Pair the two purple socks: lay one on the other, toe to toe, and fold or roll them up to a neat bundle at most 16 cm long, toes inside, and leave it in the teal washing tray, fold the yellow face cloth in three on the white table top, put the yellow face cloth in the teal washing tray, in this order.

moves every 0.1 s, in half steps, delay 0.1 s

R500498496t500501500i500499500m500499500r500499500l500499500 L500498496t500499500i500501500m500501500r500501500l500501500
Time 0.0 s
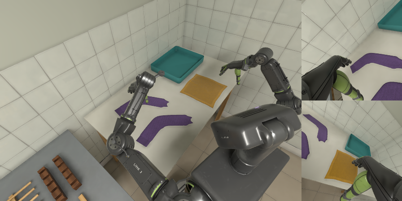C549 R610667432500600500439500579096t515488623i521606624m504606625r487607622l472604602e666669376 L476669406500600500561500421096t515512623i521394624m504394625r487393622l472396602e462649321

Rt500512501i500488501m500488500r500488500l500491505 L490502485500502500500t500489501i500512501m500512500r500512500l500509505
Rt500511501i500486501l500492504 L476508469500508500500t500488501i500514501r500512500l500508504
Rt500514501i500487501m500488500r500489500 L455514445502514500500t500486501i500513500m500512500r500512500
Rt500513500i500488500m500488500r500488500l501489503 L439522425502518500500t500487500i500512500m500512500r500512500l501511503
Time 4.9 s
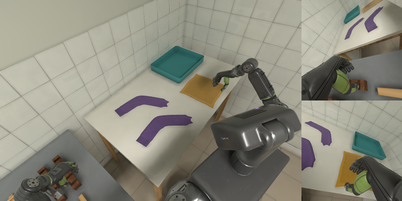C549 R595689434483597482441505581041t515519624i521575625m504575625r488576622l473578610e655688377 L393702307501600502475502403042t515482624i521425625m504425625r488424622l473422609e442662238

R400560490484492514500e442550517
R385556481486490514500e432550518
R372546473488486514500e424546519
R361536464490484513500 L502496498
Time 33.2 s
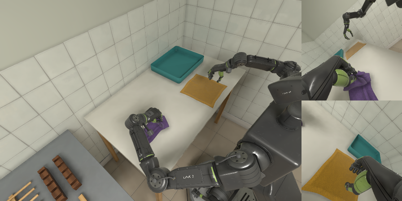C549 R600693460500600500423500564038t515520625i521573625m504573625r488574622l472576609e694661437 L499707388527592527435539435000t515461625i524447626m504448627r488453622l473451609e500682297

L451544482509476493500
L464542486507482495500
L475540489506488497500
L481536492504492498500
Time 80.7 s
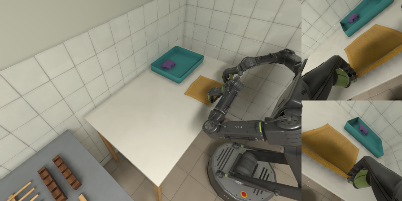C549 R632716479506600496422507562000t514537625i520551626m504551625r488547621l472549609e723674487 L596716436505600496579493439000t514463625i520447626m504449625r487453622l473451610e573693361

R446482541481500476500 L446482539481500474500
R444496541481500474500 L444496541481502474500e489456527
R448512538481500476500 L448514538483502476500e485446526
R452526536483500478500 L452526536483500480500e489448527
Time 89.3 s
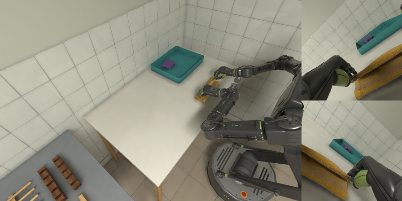C549 R618718490461587532432450554001t514537625i520552626m504552627r487547622l473549610e728684482 L583718446461586532568550446000t515461625i523446627m503448627r487453622l472451609e570691358

R511518489 L511520489502500504500
R503506496
hold
hold
hold
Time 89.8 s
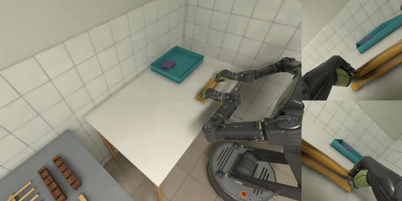C549 R619720488460585533433448553001t514537625i520553626m504552627r487547622l473549610e729686480 L584721445460585533567552447000t515461625i523446627m503448627r487453622l472451609e571693357

hold
R503496496t503522491i500486494m500494496r500502500l499502500 L503498496t503477491i497514495m502507496r500498500l500498500
R505496493t502509496i501498498m500503498r500508500l498510501 L505496493t501491496i498502498m501497498r499489501l499493501
R507496491t501494499i501511501m500512500r499518500l498517501 L507496491t501508499i498491499m501487499r500485500l499482501
R509494491t500489500i499511499m501512500r500515500l500515500 L509494491t500513499i499486499r500485500l500481500
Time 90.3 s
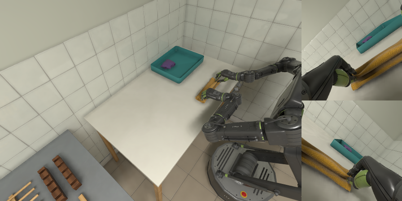C549 R620720488460585533433448553004t515537624i521555626m504557626r487555622l471558611e730685480 L585720444459585532567552447003t514462625i522445627m503443626r487444622l471443610e571693357

R511488491498500496500t500486500i499516499m501513499r501508499l501509499 L511490489498500498500t501515499i499484497m501487499r501491499l501487499
R513482488493498493500t500492500i500509499m500507499r501507500l501506499 L513482488495500493500t500509500i499490499m500493500r500492500l501494499
R514472486488496485500m500503500l501505499 L516472486488502485500t500503500i499497500m500497500r500495500
R516466486485494480500t500496500i500504500m500503500r500508501l501507500 L516468484483506480500t500504500i500496500m500495500r500492500l500494500
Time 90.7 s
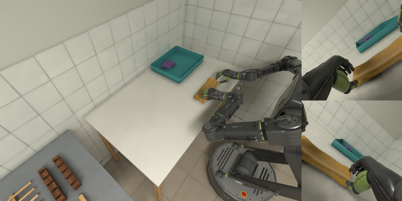C549 R623718486463588530431452555029t515525624i521569625m504569625r488566621l472568610e731683481 L588718443463588530569548445030t515476624i521430625m504431625r487433622l472430609e571693357

R509470491483486476500t500492500i500507500m500507500r500509500l500510500 L507476489481514478500t500507500i500494500m500492500r500491500l500491500
R500478500485478476500 L498486496482522480500m500493500l500493500e474470483
R493484507487472479500i500504500 L490490501482528482500
R491490507488470481500 L488494503484530484500
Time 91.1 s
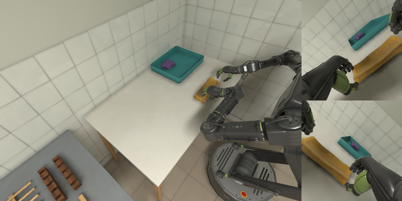C549 R624713485476596516418471549042t515518624i521575625m504575625r488576621l472579609e731675485 L589714441480596520567529431042t515482624i521425625m504424625r487424622l472422609e568688356

R491490507490470483500 L489494505486530488500
R491492507492468485500 L491494505489532491500i500499500
R493494507495466489500 L488494503489534493500
R491494507497464492500 L488496503491536495500
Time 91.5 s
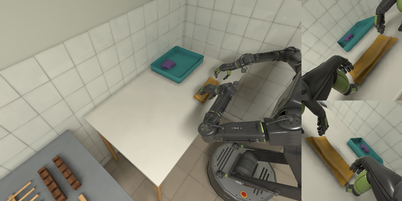C549 R623712487486599505406485530044t515517624i521576625m504576625r488576621l472579609e729670487 L588714442492599513551516415044t515483624i521424625m504424625r487424622l472422609e563683351

R491496507499462494500 L488496503496536497500
R491498507499462494500 L488496503496536497500
R491498507500464496500 L488494503496536498500
R491498507500464496500e477494507 L490494503498538498500e489474489
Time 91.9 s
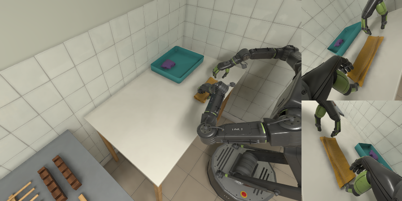C549 R621711489490599501401490504044t515517624i521576625m504576625r488576621l472579609e726668488 L585713443497599510527510404044t515483624i521424625m504424625r487424622l472422609e560678347

R491498507502464496500 L490496503498538500500e489474491
R491496507502464498500 L488496503498536500500
R493498507500462502500 L488496503500536500500
R493496509500462504500 L488494503502536500500
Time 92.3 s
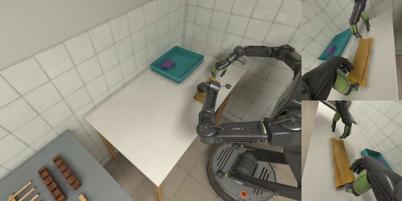C549 R619711491492600498403492477044t515517624i521576625m504576625r488576621l472579609e721668490 L583713445500600508499508400044t515483624i521424625m504424625r487424622l472422609e558673345

R493498507498464504500 L488494501506536499500
R491498507497464506500 L490496501508536497500
R493500507497468508500 L490496501510532497500
R495500505497474508500 L492496501510526497500
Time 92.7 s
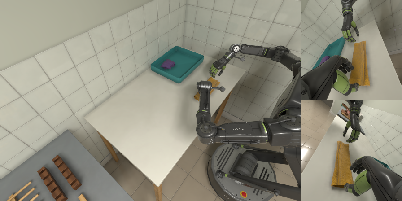C549 R617711493489599494413487452044t515517624i521576625m504576625r488576621l472579609e715670490 L581712446504599512473512404044t515483624i521424625m504424625r487424622l472422609e557672344

R498498500498484504500 L496496498506516499500
hold
L502498498
hold
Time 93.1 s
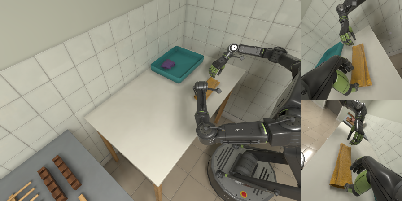C549 R616712493486599491419484444044t515517624i521576625m504576625r488576621l472579609e711672490 L580711446506599515464516408044t515483624i521424625m504424625r487424622l472422609e558673343

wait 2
R500512500 L498516500
R502530502 L496532500
R502542502 L494544501
R502542502 L494544503
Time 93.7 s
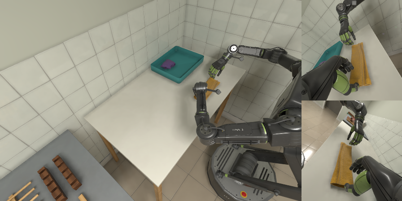C549 R617716494487599491418484444044t515517624i521576625m504576625r488576621l472579609e711674489 L579716447506599515464516408044t515483624i521424625m504424625r487424622l472422609e559676344

R500538502 L496540500
R502532500e496510497 L498532500
R502526498e496504498 L500528498
R502524498 L502522498
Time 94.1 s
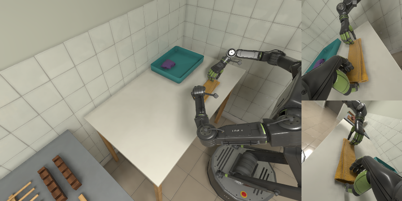C549 R617724494487599491418484444044t515517624i521576625m504576625r488576621l472579609e711677488 L578725448506599515464516408044t515483624i521424625m504424625r487424622l472422609e560679344

R500514496 L500514498
hold
hold
R498504496t500505500i500495500m500495500r500495500l500496500 L502506500t500495500i500504500m500505500r500506500l500504500
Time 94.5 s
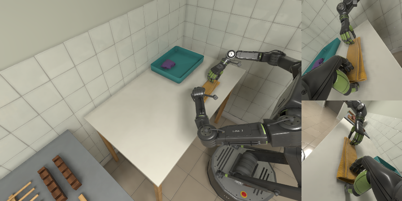C549 R617726494486599492418484444044t515517624i521576625m504576625r488576621l472579609e710677488 L578726448506599515464516408044t515483624i521423625m504424625r487424622l472422609e561680344

R498502496 L502506502
R495502495i500495500m500495500r500495500l500496500 L502506502i500504500m500505500r500506500l500505500
R497502494t500504500i500495500m500495500r500495500l501495500 L502504502t500496500i500504500m500505500r500506500l500505500
R497502494i500495500m500495500r500495500 L502504502t500496500i500504500m500505500r500506500l500505500
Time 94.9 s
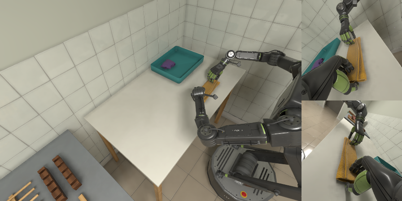C549 R616726494486599491419484444035t515521624i521571625m504571625r488571621l472575609e710677488 L579726448506599515464516408037t515479624i521427625m504428625r487430622l472426609e561680345

R498502496t500503500i500495500m500495500r500495500l500495500 L502504502i500504500m500505500r500506500l500505500
R498502496t500504500i500495500m500495500r500495500l500495500 L502504502t500496500i500504500m500505500r500506499l500505500
R498502496i500494500m500495500r500495500l500495500 L502504502t500496500i500504500m500505500r500507499l500505500
R497502494t500504500i500494500m500495500r500495500l500494500 L502504502t500496500i500504500m500505500r500506500l501506500
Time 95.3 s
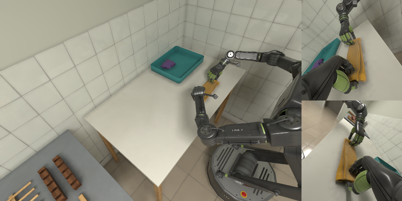C549 R615726493486599491419483444027t514524624i521567626m504567625r488566622l472568609e709677488 L579726450506599515464516408028t515475624i521432625m504433625r487436622l472433609e561680346

Rt501504500i500493500m500495500r500495500l500495500 L502504500t500496500i500504500m500505500r500505500l501506500
R498502496t501505500i500493499m500495500r500495500l500494500 L502504500t500496500i500504500m500505500r500505500l500506500
R498502496t500505500i500492499m500494500r500495500l500494500 L502504500t500495500i500504500m500505500r501506500l500505500
R500504496t500505500i500492499m500494500r500495500l500494500 L502504502t500495500i500504500m500506500r501506500l500505500e499494506
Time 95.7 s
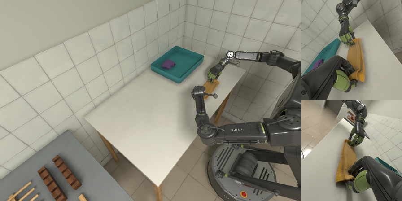C549 R614726493486599491419483444020t515527624i521562626m504563626r488561622l472562609e709677488 L579726451506599516464517408020t515472624i521436625m504437626r487441622l473439609e561680347

R500504496t500506500m500494500r500495500l500494500 L502506502t500495500i500504500m500506500r500507499l500506500
R497504494t500506500i500492499m500493499r500494500l500494500 L502506500t500494500i500504500m500506500r500507499l500506500
Rt501508499i500492499m500493499r500494500l500494500 L502506500t500494499i500504500m500501499r500507499l500506500
Rt501507499i500492499m500493499r500494499l501494500 Lt500492499i500505500m500500499l500505500
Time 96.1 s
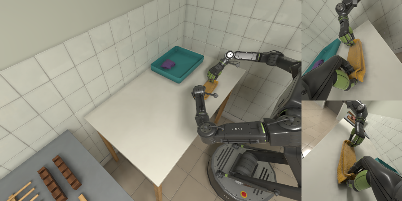C549 R613725492486599491419483444012t514530625i521556626m504558626r488555622l472555610e708678488 L580726452506599516464517408012t515468625i521441625m504442626r487448622l472446610e561679348

R502506498t501504499i500492498m500498499r500494499 Lt500497499i500506500
Rt501513497m500496498 Li500507499
Rt502522494i499489496m500494497 Lt501490498i500505498m500501500r501498499l501496500
Rt503529490i498487494m500492496 Lt502481495i500508496m500503499
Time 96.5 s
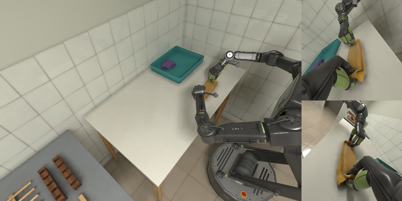C549 R612725492486599491419483444008t514530625i522552626m504555626r487549622l473549610e708678488 L580726452506599516464517408011t515469625i521443627m504442625r487451622l472451610e561679348

Lt503474491i499512495m501505498
R504496500i498487494 L500496496t503475491i499513495m501506498
R504478500m501492497 L500478496
R502458500 L500458496i499514495
